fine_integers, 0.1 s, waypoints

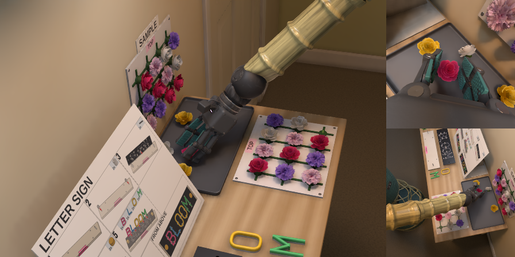R 846 67 42, 38 58 -72, 83 -56 -1, 47. Base. Camera 110 869 963, 52 -58 -62, -77 -64 -5
84571,6738,4172,-23181,-12292,-9280,4676,0,0,0

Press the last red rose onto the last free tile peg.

83025,4584,8710,-23167,-12329,-9363,3377,-48,1,2
